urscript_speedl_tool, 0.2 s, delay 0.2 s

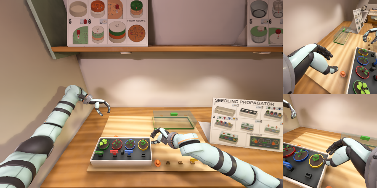R 60 458 310, -65 76 6, 9 0 100, 22, tips 12 22 104, 18 57 106, 4 57 105. L -224 396 445, 44 76 -48, -64 -10 -76, 32, tips 12 -17 104, 18 -61 105, 4 -62 105. Base. Camera 596, 0 51 86, 100 0 0

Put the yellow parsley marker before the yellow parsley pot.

speedl(in_tool([-0.172, -0.003, -0.132, 0.04, 0.00, -0.06]), a=5) # right
rq_move(185) # right
set_thumb([0.000, 0.000, 0.000]) # right
set_index([0.000, 0.000, 0.000]) # right
set_middle([0.000, 0.000, 0.000]) # right
speedl(in_tool([0.002, -0.001, 0.000, 0.00, 0.00, 0.00]), a=5) # left
rq_move(153) # left
set_thumb([0.000, 0.000, 0.000]) # left
set_index([0.000, 0.000, 0.000]) # left
set_middle([0.000, 0.000, 0.000]) # left
set_base([0.000, 0.000, 0.00])
